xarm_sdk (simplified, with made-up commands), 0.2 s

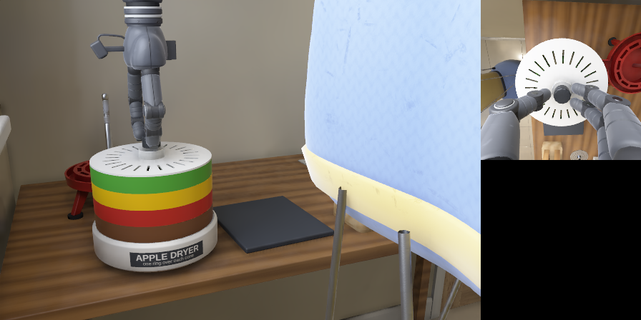R 620 167 220, 1 0 -100, 99 -15 1, 35, tips 0 -30 176, 15 28 178, -15 28 178. Base. Camera -141 389 400, 85 -44 -28, -46 -89 0
arm.set_servo_cartesian([620.3, 167.0, 220.2, 179.3, -0.1, 81.2])
arm.set_gripper_position(197)
arm.move_thumb(0.0, -29.6, 176.5)
arm.move_index(15.2, 28.3, 177.5)
arm.move_middle(-15.2, 28.1, 178.0)
base.move(0.0, 0.0, 0.0)

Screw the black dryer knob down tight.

arm.set_servo_cartesian([620.4, 167.0, 220.1, 179.3, -0.1, 80.9])
arm.set_gripper_position(181)
arm.move_thumb(0.0, -26.6, 176.5)
arm.move_index(15.2, 26.3, 177.5)
arm.move_middle(-15.2, 24.7, 178.0)
